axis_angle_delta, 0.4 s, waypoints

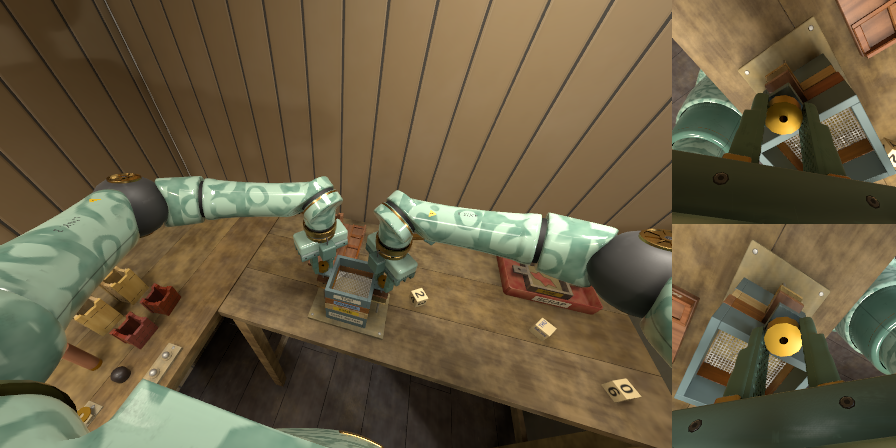R 446 4 1021, 0 0 -100, -71 -70 0, 27. L 449 156 1021, 0 0 -100, 68 -74 0, 27. Base. Camera 104 23 1535, 68 19 -71, 28 -96 0

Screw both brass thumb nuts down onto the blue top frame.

right position: -0.1 0.0 0.1; rotation: 0.00 0.00 -1.00 7.9; gripper: 1.8
left position: -0.1 0.0 0.1; rotation: 0.00 0.01 -1.00 7.7; gripper: 1.8
base: 0.0 0.0 0.0
